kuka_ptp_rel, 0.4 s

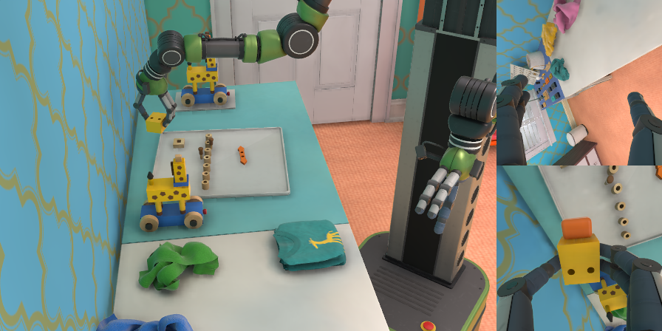R joints 44 23 73 -18 -60 -152, 491 -649 206, 1 0 -100, -38 93 0, 40, tips 0 -28 144, 12 29 147, -12 29 146. L joints 0 6 112 0 -109 0, 600 221 317, 75 0 -66, -66 0 -75, 126, tips 0 75 145, 12 -74 147, -12 -74 147. Torso joints 762. Base. Camera 1478 479 1029, -65 -52 -56, -61 79 -4

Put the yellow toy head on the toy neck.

R: PTP_REL {A1 -6.62, A2 0.95, A3 2.35, A4 -11.01, A5 -12.73, A6 20.13}
R: GRIP(25.2)
R: SET_index({index_x 0.0, index_y 0.0, index_z -1.0})
L: PTP_REL {A1 -0.04, A2 -0.03, A3 0.06, A4 -0.02, A5 -0.02, A6 0.03}
